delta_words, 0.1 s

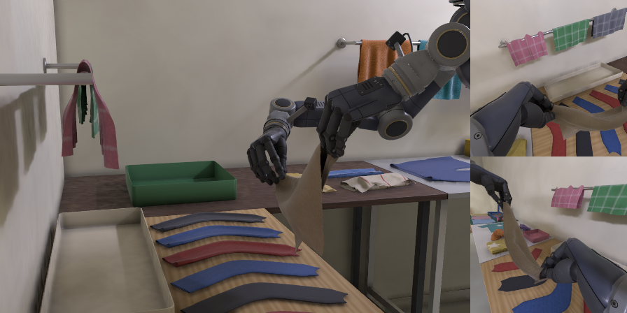R 98 257 1116, 22 76 -61, -67 -34 -66, 0, tips 14 39 126, 22 50 126, 4 51 127, -13 48 122, -28 50 110. L 163 146 878, -26 89 36, 95 17 26, 0, tips 14 -40 125, 23 -49 125, 4 -48 126, -13 -47 122, -28 -49 109. Base. Camera 468, 0 19 98, 100 0 0

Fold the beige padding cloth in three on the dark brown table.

R open 23t501486498i499518501m499516499r499519501l499521500 L right 0t502480493i497511495m501506497r500500500l500500500 B500500500
